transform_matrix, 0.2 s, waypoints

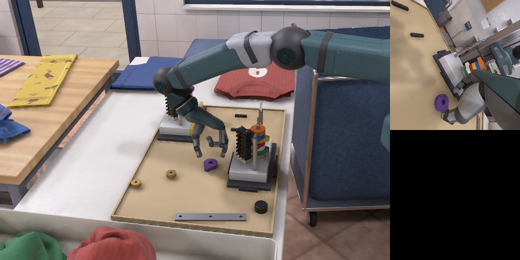R 392 -440 51, 15 23 -96, -84 55 0, 31, tips 16 15 125, 15 79 126, 6 44 74. Base. Camera 932 547 805, -38 -77 -52, -88 48 -5
matrix: -0.526 -0.837 0.149 0.392 -0.805 0.547 0.229 -0.440 -0.273 0.000 -0.962 0.051; gripper: 0.031; thumb: 0.016 0.015 0.125; index: 0.015 0.079 0.126; middle: 0.006 0.044 0.074
base: 0.000 0.000 0.000

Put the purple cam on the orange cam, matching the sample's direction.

matrix: -0.525 -0.838 0.150 0.392 -0.806 0.546 0.229 -0.440 -0.274 0.000 -0.962 0.036
